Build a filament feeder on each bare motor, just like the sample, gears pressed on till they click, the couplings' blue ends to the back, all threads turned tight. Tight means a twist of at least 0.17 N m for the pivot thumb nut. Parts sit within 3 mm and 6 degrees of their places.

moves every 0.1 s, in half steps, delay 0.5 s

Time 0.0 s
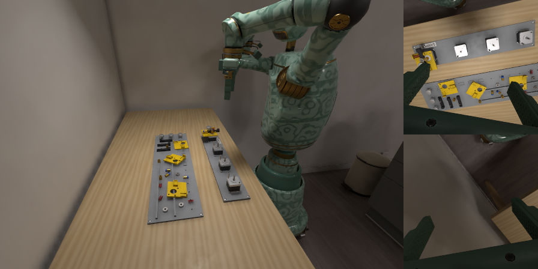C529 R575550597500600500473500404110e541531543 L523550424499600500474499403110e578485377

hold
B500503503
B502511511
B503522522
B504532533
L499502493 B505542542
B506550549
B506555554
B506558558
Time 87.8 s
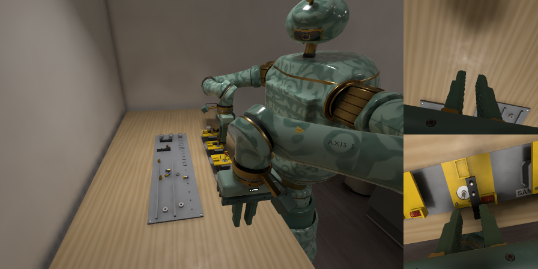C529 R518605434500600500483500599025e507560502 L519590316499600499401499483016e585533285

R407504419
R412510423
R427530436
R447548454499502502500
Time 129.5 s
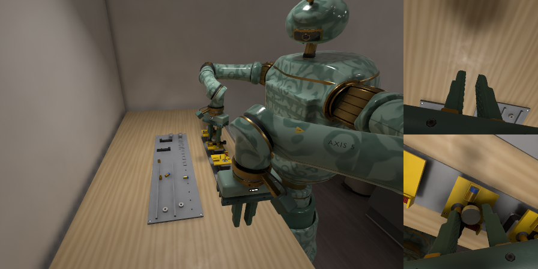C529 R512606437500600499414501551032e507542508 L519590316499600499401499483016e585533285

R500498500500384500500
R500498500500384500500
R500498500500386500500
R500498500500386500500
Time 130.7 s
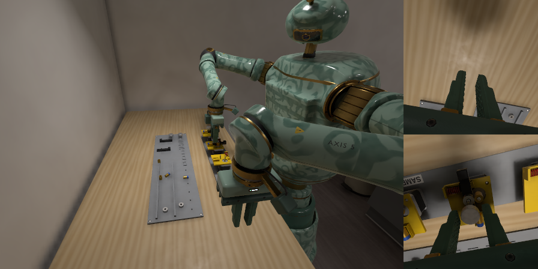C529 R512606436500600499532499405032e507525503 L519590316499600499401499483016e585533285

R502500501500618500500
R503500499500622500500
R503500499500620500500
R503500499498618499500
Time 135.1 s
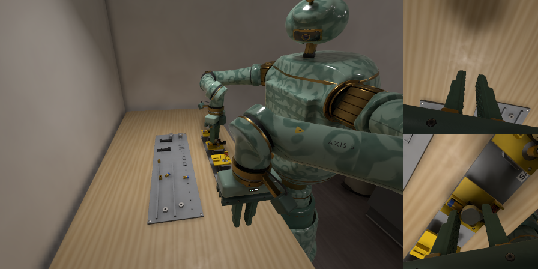C529 R512607437500600500531500595032e508552508 L519590316499600499401499483016e585533285

R500498500500380500500
R500500500500382500500
R500500500498382499500
R500498500498380499500
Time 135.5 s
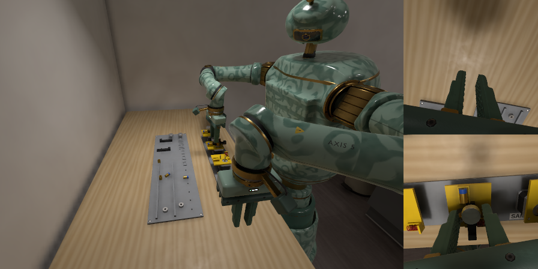C529 R512606437501600500450501586032e507545508 L519590316499600499401499483016e585533285

R500498500498382499500
R500498500500382500500
R500498500500382500500
R502498501500384500500
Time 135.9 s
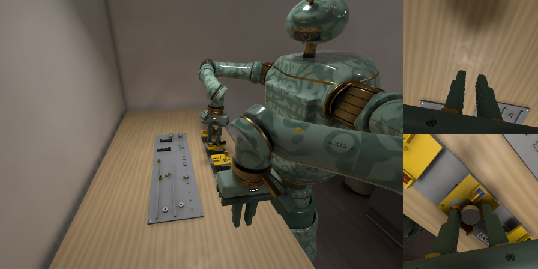C529 R512607437500600500402500518032e506538507 L519590316499600499401499483016e585533285

R502500501498382499500
R500500500498382499500
R500498500500380500500
R503498499500384500500
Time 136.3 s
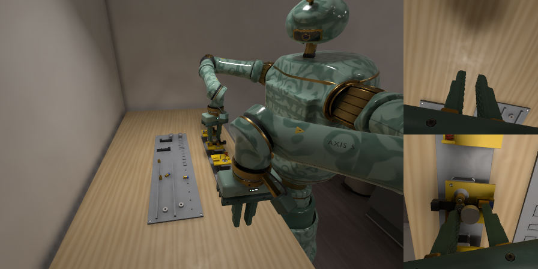C529 R512606437500600500422500438032e506532506 L519590316499600499401499483016e585533285

R503498499500402500500
R500500500500430500468
R499500502500484500500
R500500500500538500500
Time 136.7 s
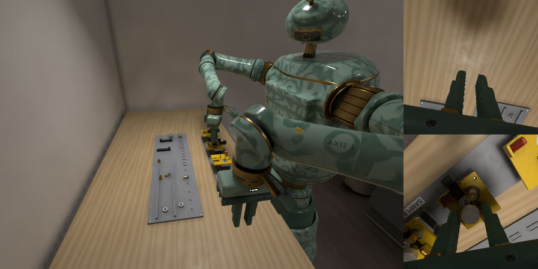C529 R512606437500600499495499400032e507527504 L519590316499600499401499483016e585533285

R500500500500582500500
R500500500500606500500
R500500500500618500500
R500500500500618500500
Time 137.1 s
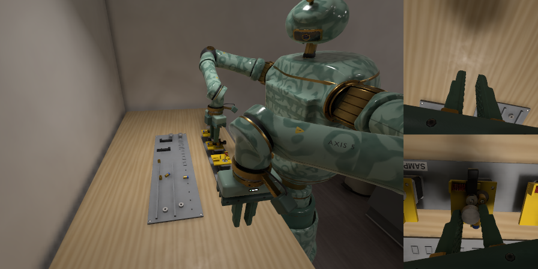C529 R512606436500600499541499409024e507524503 L519590316499600499401499483016e585533285

R500500500500620500500
R500500500500618500500
R500500500502620501500
R500500500502620501500
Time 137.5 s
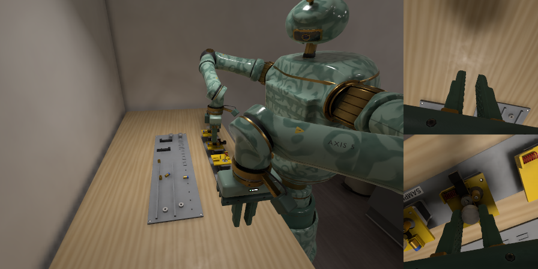C529 R512606437500600499474499403023e507528505 L519590316499600499401499483016e585533285

R502500501500618500500
R502500501500620500500
R502500501500620500500
R502500501500618500500
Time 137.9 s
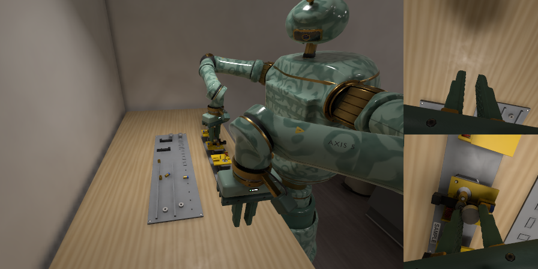C529 R512606437500600499410500457023e506534506 L519590316499600499401499483016e585533285

R502500501500618500500
R502500501500618500500
R502500501500618500500
R502500501500618500500
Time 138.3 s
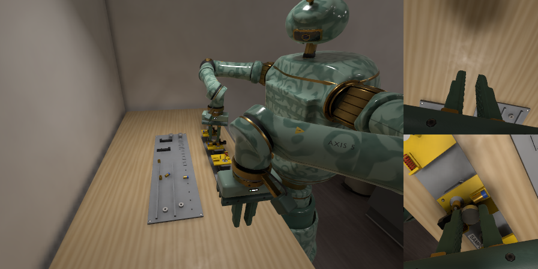C529 R512606437500600500408500539023e506540507 L519590316499600499401499483016e585533285

R503500499500618500500
R501500498500618500500
R501500498500618500500
R501500498500616500500
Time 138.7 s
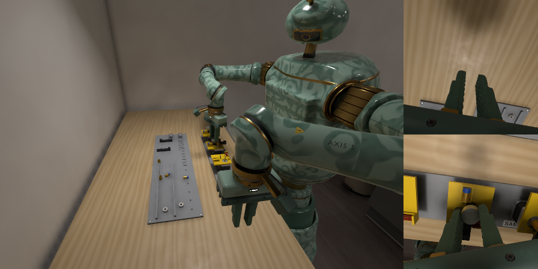C529 R512606437500600500469501595023e507547508 L519590316499600499401499483016e585533285

R501500498500616500500
R501500498500620500500
R501500498500620500500
R501500498498616499500
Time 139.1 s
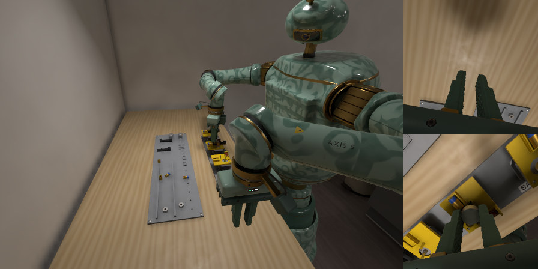C529 R512607437500600500552500585023e508554509 L519590316499600499401499483016e585533285

R501500498498596499500
R501500498498574499500
R501500498500542500500
hold
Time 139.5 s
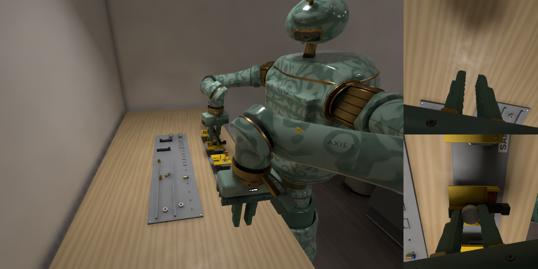C529 R512607437500600500598500518023e510561508 L519590316499600499401499483016e585533285

hold
hold
R500500500500498500510
R500500500500492500509
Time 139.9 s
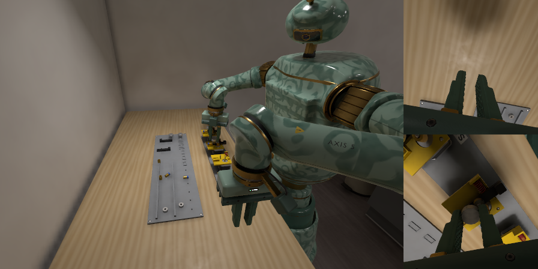C529 R512607437500600500593500464023e511566507 L519590316499600499401499483016e585533285

R500500500500472500500
R502500501500448500500
R502498501500418500500
R502498501498394499500
R500498500498384499500
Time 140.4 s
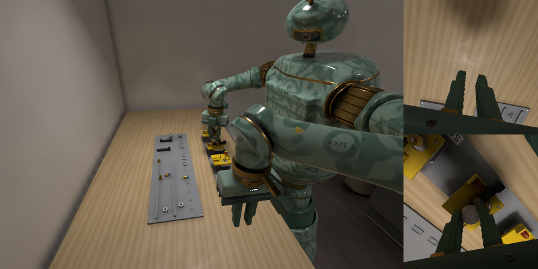C529 R512607437500600500593500464033e511566507 L519590316499600499401499483016e585533285

R500498500500382500500
R502498501500382500500
R502498501500380500500
R502500501500382500500
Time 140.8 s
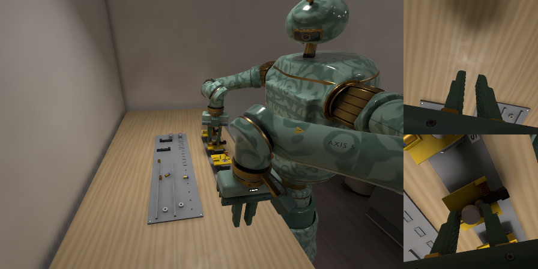C529 R512607437500600500600500508032e510561508 L519590316499600499401499483016e585533285

R500500500500382500500
R500498500498380499500
R502498501498382499500
R502498501500382500500
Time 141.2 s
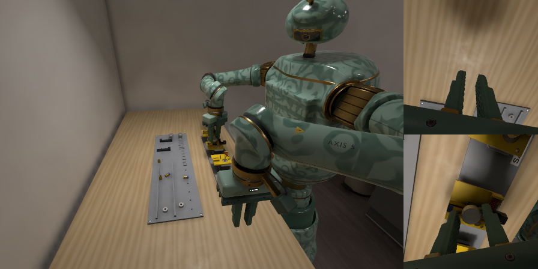C529 R512607437500600500560500580032e508554508 L519590316499600499401499483016e585533285

R502498501500382500500
R500498500500382500500
R500500500500382500500
R500500500500382500500
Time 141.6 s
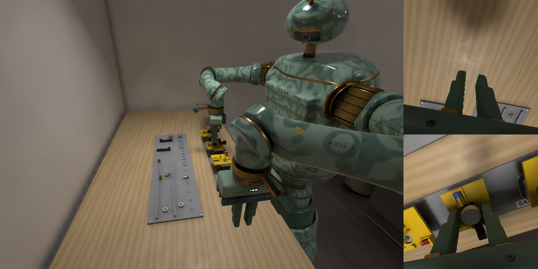C529 R512607437500600500479501598032e507546508 L519590316499600499401499483016e585533285

R500498500498382499500
R500498500498380499500
R500498500500380500500
R502498501500382500500
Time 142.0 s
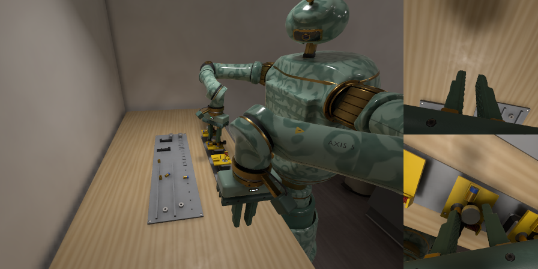C529 R512607437500600500413500549032e506540507 L519590316499600499401499483016e585533285

R500498500500380500500
R500500500500384500500
R500500500500384500500
R500498500500382500500
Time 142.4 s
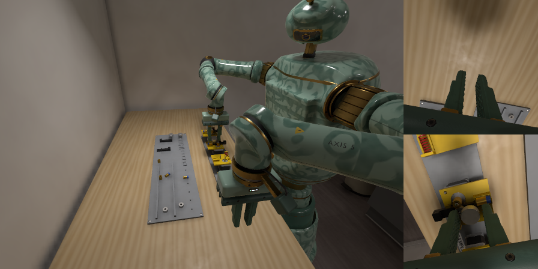C529 R512607437500600499406500466032e506534506 L519590316499600499401499483016e585533285

R502498501500386500500
R502500501500402500500
R500500500500430500468
R501500498500484500500
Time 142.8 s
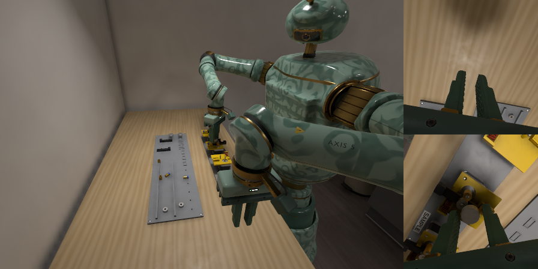C529 R512607436500600499464499407032e507528504 L519590316499600499401499483016e585533285

R502498501500538500500
R502498501500582500500
R502498501500604500500
R502498501500614500500
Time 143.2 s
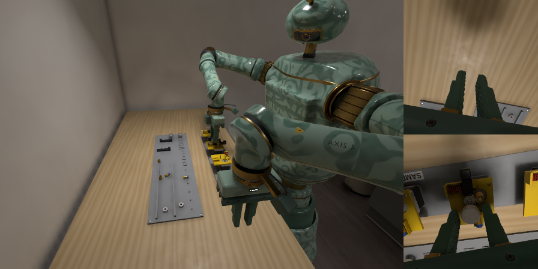C529 R512607436500600499537499407032e507524503 L519590316499600499401499483016e585533285

R502498501500618500500
R502498501500618500500
R503498499500618500500
R501498498500616500500
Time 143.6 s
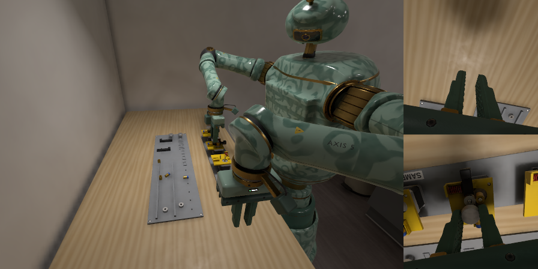C529 R512607436500600499505499400023e507527504 L519590316499600499401499483016e585533285

R501498498498618499500
R501498498498620499500
R501498498500616500500
R501498498500616500500
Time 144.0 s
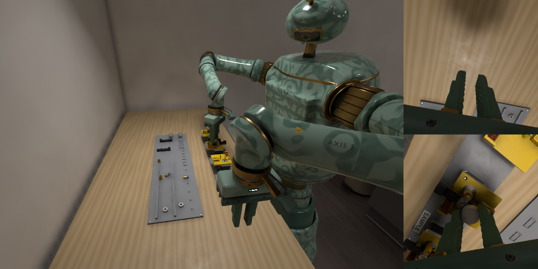C529 R512607437500600500429499429023e506532506 L519590316499600499401499483016e585533285

R501498498500618500500
R501498498500618500500
R501498498499616502500
R501498498499616502500
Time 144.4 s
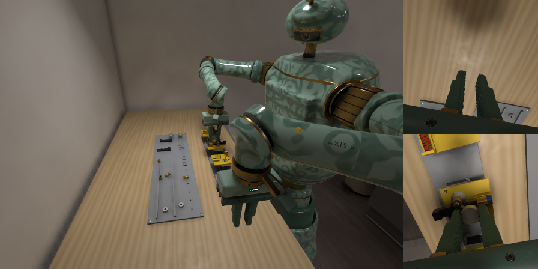C529 R512607437500600500400500506023e506538507 L519590316499600499401499483016e585533285

R500498500500618500500
R500498500500618500500
R500498500500618500500
R500498500500618500500
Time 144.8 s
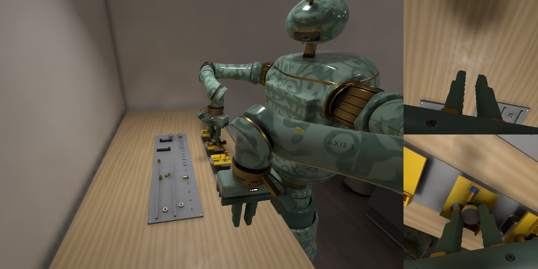C529 R512607437500600500438500578023e507545508 L519590316499600499401499483016e585533285

R500498500500618500500
R500498500500618500500
R501498498500618500500
R501500498502620501500
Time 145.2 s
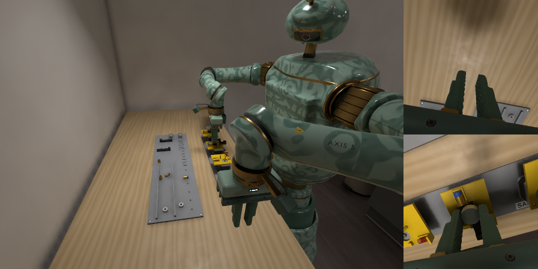C529 R512607437500600500517500599023e508552508 L519590316499600499401499483016e585533285

R501500498502616501500
R500500500500598500500
R502500501500576500500
R502500501500548500500
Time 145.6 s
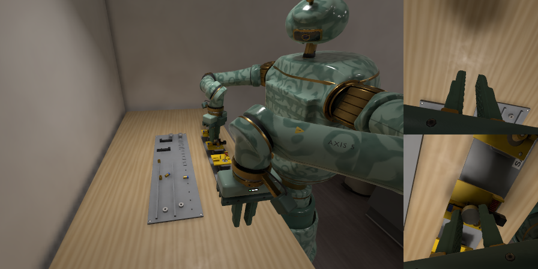C529 R512607437500600500585500553024e509559508 L519590316499600499401499483016e585533285

R502502501500526500500
R502502501500514500500
R502502501500508500500
hold
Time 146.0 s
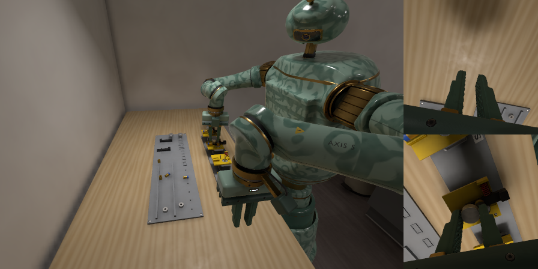C529 R512607437500600500598500482024e511565507 L519590316499600499401499483016e585533285

hold
R502502501500500500510
hold
hold
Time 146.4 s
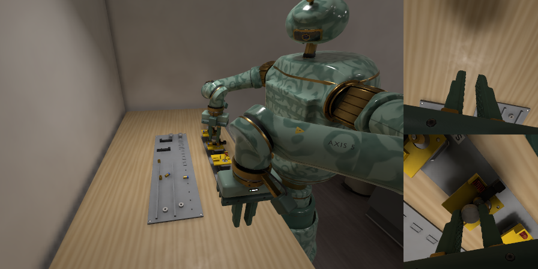C529 R512607437500600500593500464023e511566507 L519590316499600499401499483016e585533285

hold
hold
hold
R500496500500476500500
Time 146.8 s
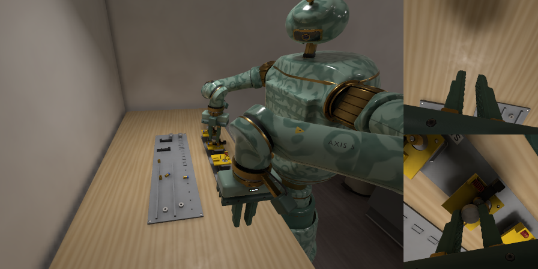C529 R512607437500600500593500463033e511567507 L519590316499600499401499483016e585533285

R500492500500448500500
R502494501500418500500
R502496501500400500500
R502498501500392500500
R500498500500388500500
R500500500500388500500
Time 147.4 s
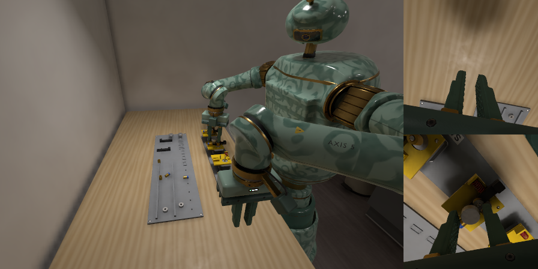C529 R512607437500600500597500474033e510565508 L519590316499600499401499483016e585533285

R500498500500390500500
R502498501500390500500
R502498501500390500500
R500498500498388499500
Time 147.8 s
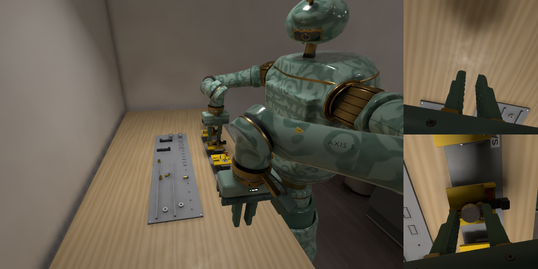C529 R512606437500600500590500543033e509557508 L519590316499600499401499483016e585533285

R500498500498392499500
R500498500500408500500
R502500501500432500467
R500500500500462500500
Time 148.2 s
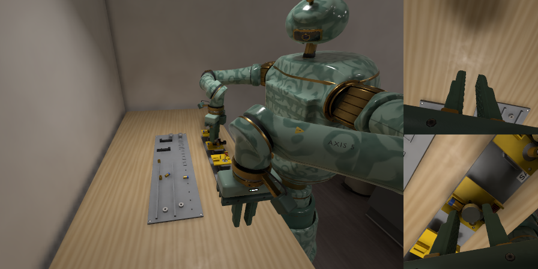C529 R512606437500600500532500595033e507550508 L519590316499600499401499483016e585533285

hold
hold
hold
R500502500
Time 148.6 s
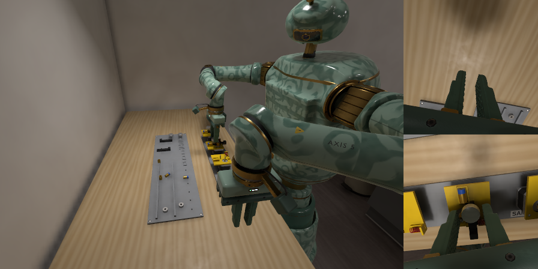C529 R512606437500600500462500593033e507545508 L519590316499600499401499483016e585533285

R500504500
R500508500
hold
R500510500
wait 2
R500510500500524500500
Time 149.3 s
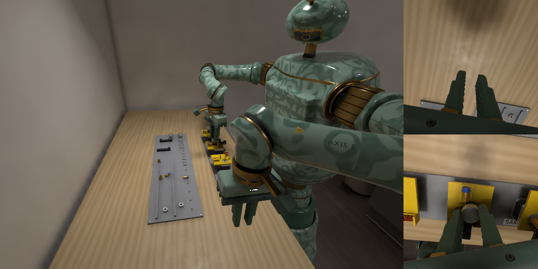C529 R512606437500600500452500588023e507544508 L519590316499600499401499483016e585533285

R500510500500552500500
R502508501500580500500
R502506501500600500500
R503506499500612500500
R503504499500614500500
R503504499500614500500
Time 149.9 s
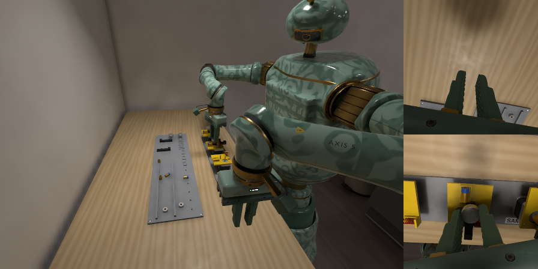C529 R512606437500600500467500594024e507546508 L519590316499600499401499483016e585533285

R500504500500614500500
R500504500500614500500
R500502500500610500500
R501502498500596500500
